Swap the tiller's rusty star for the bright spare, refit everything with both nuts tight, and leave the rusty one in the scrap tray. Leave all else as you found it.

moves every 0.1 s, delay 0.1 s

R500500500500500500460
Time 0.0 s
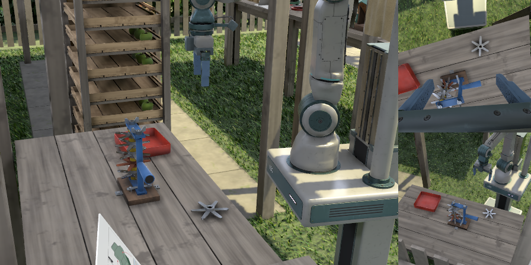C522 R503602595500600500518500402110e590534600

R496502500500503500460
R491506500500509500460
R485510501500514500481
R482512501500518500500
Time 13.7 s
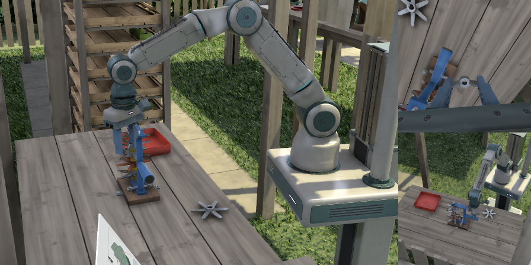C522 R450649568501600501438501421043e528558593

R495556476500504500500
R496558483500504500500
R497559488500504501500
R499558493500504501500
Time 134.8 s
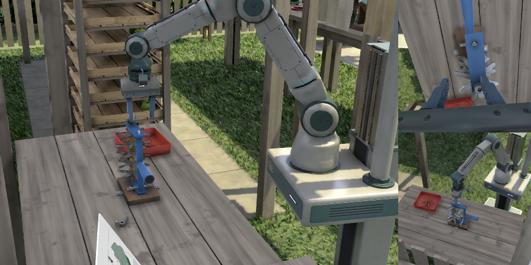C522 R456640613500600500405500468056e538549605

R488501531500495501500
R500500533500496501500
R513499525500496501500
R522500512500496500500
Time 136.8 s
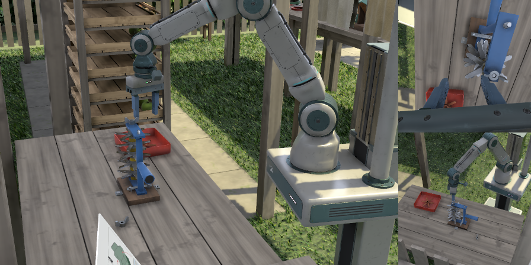C522 R460641624499600500419500441056e540549612

R492500474500496499500
R480501484500496500500
R472500499500495500500
R471500512500495500500
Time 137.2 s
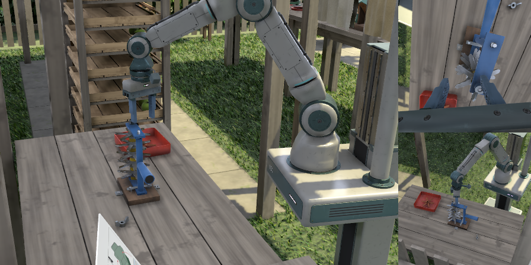C522 R456641616500600500423500436055e539549609

R478500525500496500500
R489501531500496501500
R504500528500496501500
R517500519500496500500
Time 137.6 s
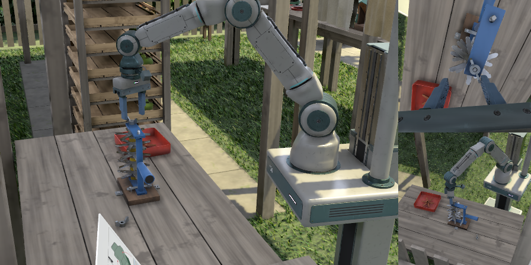C522 R449641624500600500427500431056e532555613

R525500505500496500500
R528500492500496500500
R522499480500495500500
R512500473500495500500
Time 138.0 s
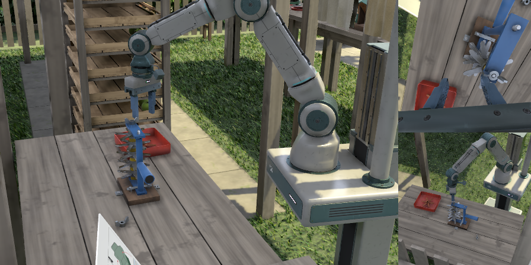C522 R458641625500600500431500428056e538550614

R498500475500496500500
R488500482500497499500
R485500492500497499500
R486500497500497500500
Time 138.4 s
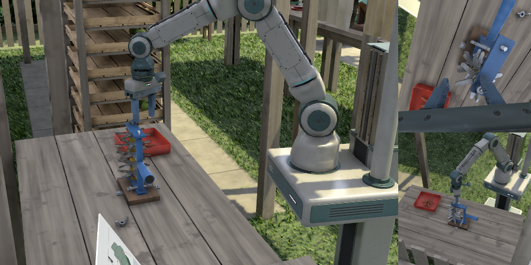C522 R457641617500600500435501424055e539549610

R489500499
R491500498500498500500
R491500494500491500500
R491501492500484500500
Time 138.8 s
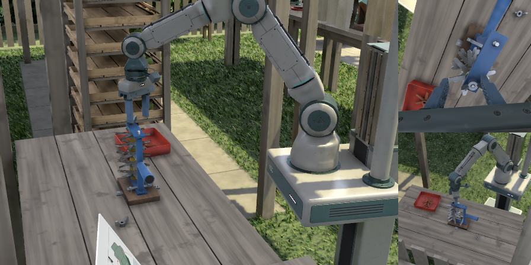C522 R453641616500600501438501422056e536552610

R490504497499480500500
R489506504500480500500
R492505505500487500500
R497502502
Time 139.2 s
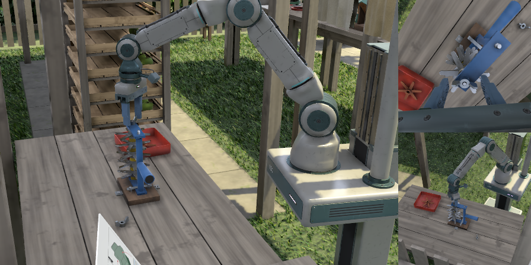C522 R449643616500600500461500408056e532554612

R501500500
hold
hold
R500500500500500500477
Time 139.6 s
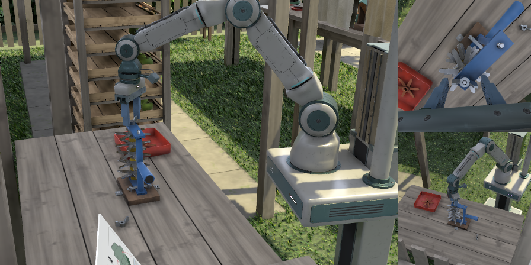C522 R449643616500600500462500407056e532555612

hold
hold
hold
R500500500500509500500e500500502
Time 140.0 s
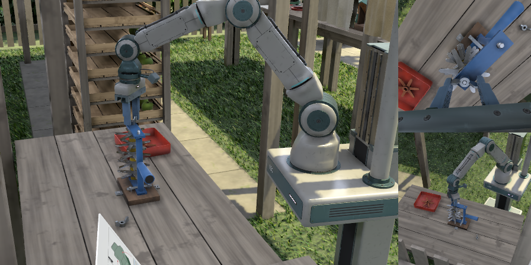C522 R449643616500600500462500407042e532555612

R500500500500526500500
R500500500500538500500
R500500500500540500500
R500500500500535500500
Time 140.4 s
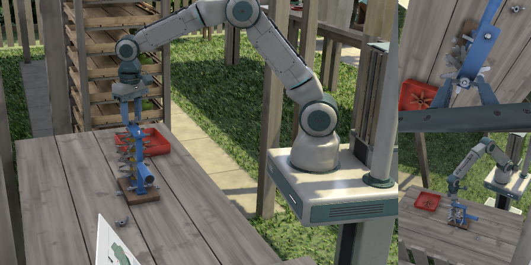C522 R449643616500600500437500423042e532555611

R500500500500530500500
R500500500500522500500
hold
hold
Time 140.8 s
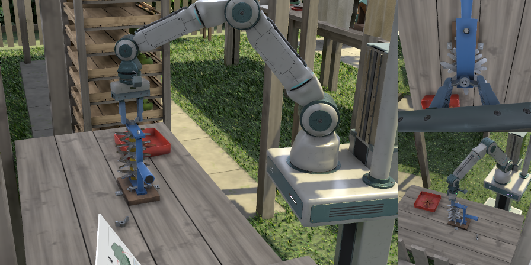C522 R449643616500600500411500455043e531555608

hold
R500500500500501500513
hold
hold
hold
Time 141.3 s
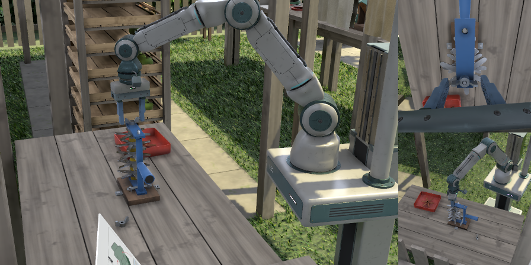C522 R449643616500600500410500456056e531555608

R500495500
R500487500
R500477494
R500471484500498501500
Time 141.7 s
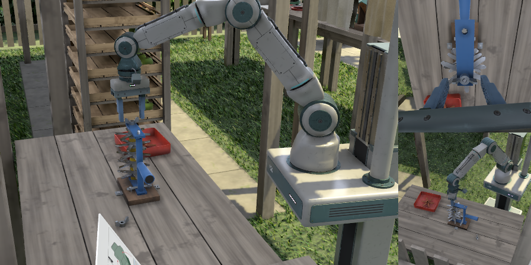C522 R449640616501600500410500457056e532554608

R499474468500496500500
R499485453500495500500
R498500444500495500500
R499512442500495500500
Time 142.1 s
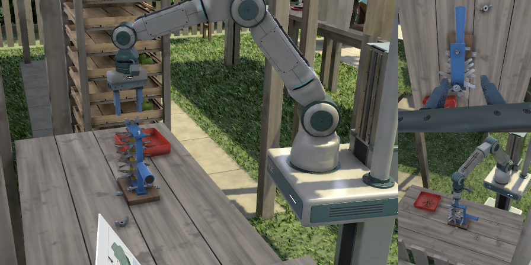C522 R448631605500600500412500453056e534552604

R499523444500495500500
R499532448500495500500
R499538452500495500500
R499542457500495500500
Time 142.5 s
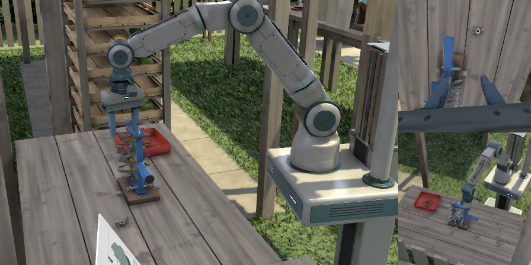C522 R448641580500600500416500446056e531555595

R499546461500495500500
R500549465500494500500e482520487
R500552469499494500500
R500554474499495501500
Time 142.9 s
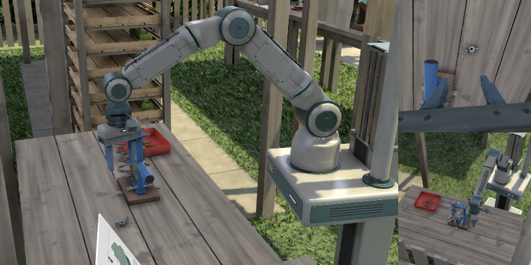C522 R448660564501600501420501440056e524562588

R499556479500495501500
R500556484500495500500
R500549489500496500500
R500536495500497500500
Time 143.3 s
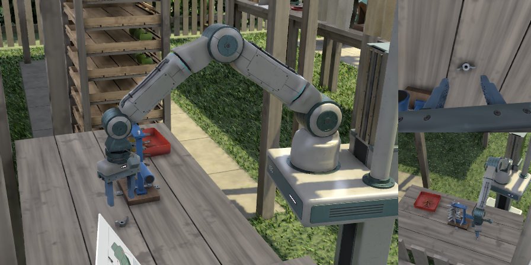C522 R447683556501600500425501434056e516573583

R500520498
R500508500
hold
R500500500
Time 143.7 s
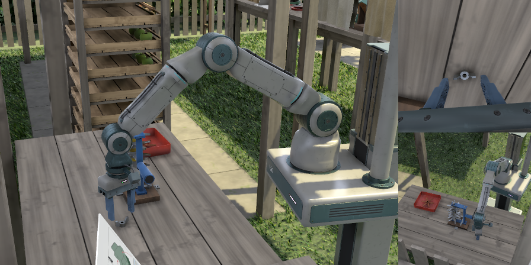C522 R447690555500600501426501433056e512578581

hold
R500501500
R500508500
R500516500
R500518500
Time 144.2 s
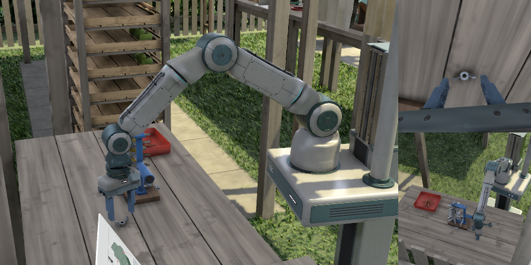C522 R447691555500600500426501433056e512579581

R500514500
R500507501
R500503501
hold
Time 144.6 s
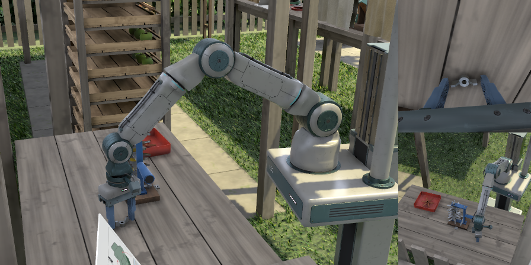C522 R447697555500600501426501433056e510582580

R501500500499499500477
hold
R500500500500500500500
hold
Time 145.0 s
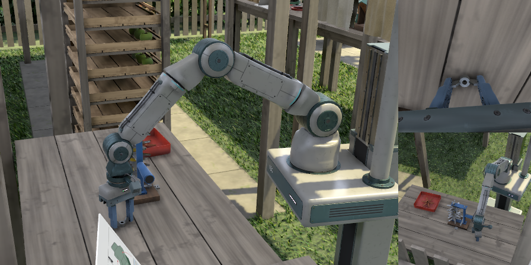C522 R447697556500600500426500432043e510582581

hold
hold
R500493500
R500483501
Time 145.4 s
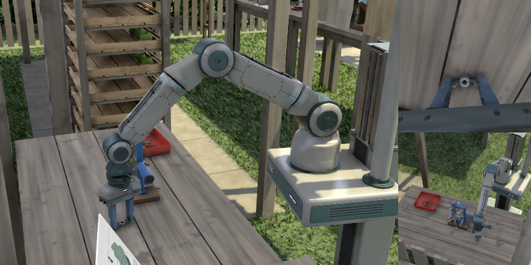C522 R447697555500600500426500433043e510582580

R501468502500502500500
R501456505500503500500
R501449508500503500500
R502447512500503500500
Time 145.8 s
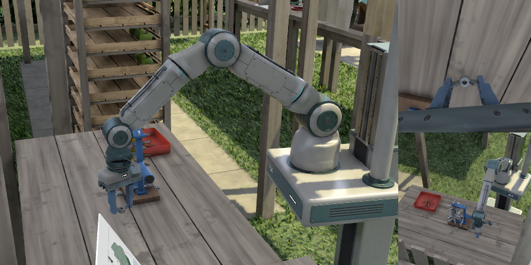C522 R448683557500600500424500435043e514576581

R503447515500503500500
R504448518500503500500e520474516
R505450522500503500500
R505452525500503500500
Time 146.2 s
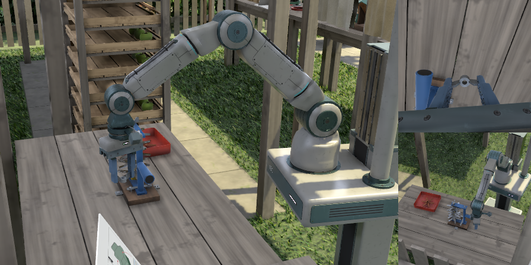C522 R449662563500600500422500438043e522564586

R506454528500503500500
R507457532500503499500
R508461538500503499500
R509467542500504500500
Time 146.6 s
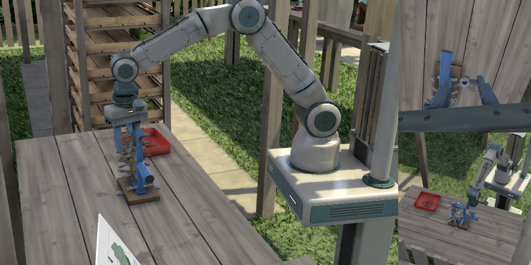C522 R452644575500600500419500441043e531555593

R510477545500503500500
R510488545501503500500
R507499535
R504505522500502500500
